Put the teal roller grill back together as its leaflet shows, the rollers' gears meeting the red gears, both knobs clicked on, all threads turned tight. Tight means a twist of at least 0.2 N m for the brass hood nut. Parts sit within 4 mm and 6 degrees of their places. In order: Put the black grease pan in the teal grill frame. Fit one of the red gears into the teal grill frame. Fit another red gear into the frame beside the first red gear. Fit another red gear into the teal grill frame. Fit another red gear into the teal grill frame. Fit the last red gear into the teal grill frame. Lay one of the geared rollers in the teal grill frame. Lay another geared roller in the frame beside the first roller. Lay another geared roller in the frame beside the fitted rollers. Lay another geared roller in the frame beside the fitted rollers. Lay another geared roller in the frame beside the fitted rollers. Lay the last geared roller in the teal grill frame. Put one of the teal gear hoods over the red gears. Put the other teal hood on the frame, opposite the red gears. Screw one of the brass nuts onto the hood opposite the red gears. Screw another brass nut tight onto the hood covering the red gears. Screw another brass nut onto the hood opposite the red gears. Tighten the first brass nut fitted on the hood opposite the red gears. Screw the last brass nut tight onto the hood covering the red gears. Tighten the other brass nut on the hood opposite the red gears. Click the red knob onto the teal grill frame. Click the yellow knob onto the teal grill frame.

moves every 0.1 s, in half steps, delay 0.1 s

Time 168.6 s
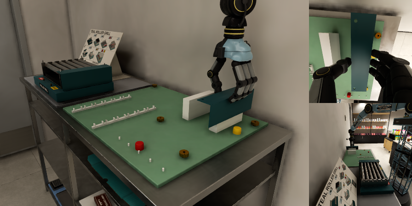C521 R563556441501600500564500423050t500463675i530537678m500537678r470537678e478408432

R484372512
R462380531t500514497i500492498m500492498r500492498
R438394549499498502500t500513497i500493498r500493498
R413416565499494502500t500512497m500493498
R396438579499486502500
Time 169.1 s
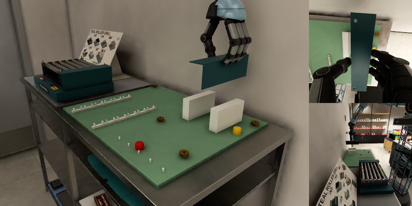C521 R552528450501600500565499424051t500462676i530537678m500537678r470537678e471376438

R386458587500476503500i500493499e455410543
R384468589500466503500t500513497e457424540
R381474590500458503500t500514497i500492499m500492499e457434540
R380480591499452502500e457442542
R380484591499448502500
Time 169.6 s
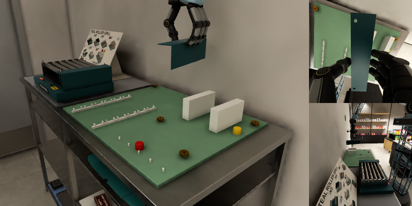C521 R522520473501600500585499448051t500462676i530537678m500537678r470537678e459356449

R380488594499444502500
R381490590500440503500
R380492591500438503500t500513498i500493499
R381494590499436502500
R381494593500434500500
